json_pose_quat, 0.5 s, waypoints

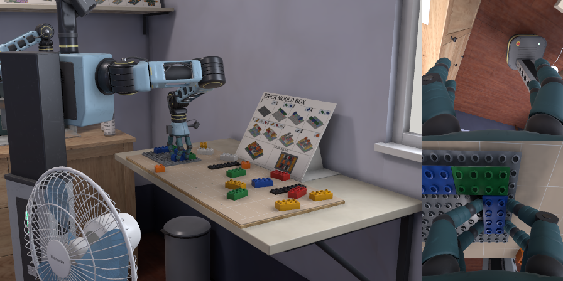R 411 -180 41, -1 -1 -100, -40 -92 1, 25, tips 19 -17 129, 19 23 130, -19 22 131, -19 -18 130. L 286 421 299, 0 0 -100, 0 -100 0, 112, tips 19 66 131, 19 -66 131, -19 -66 131, -19 66 131. Base. Camera -1062 -1314 510, 81 54 -22, 55 -83 -1
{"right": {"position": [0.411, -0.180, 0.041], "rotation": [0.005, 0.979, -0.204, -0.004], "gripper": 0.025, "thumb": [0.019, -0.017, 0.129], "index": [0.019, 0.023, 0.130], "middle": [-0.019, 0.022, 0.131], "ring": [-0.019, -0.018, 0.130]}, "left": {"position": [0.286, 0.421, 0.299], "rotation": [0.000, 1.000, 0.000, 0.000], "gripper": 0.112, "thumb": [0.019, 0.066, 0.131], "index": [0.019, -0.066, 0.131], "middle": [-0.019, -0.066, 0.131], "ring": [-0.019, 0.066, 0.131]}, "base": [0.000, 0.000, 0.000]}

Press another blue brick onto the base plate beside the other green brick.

{"right": {"position": [0.410, -0.180, 0.023], "rotation": [0.006, 0.979, -0.205, -0.006], "gripper": 0.010, "thumb": [0.019, 0.006, 0.118], "index": [0.019, -0.015, 0.110], "middle": [-0.019, -0.016, 0.110], "ring": [-0.019, 0.017, 0.110]}, "left": {"position": [0.285, 0.421, 0.299]}}
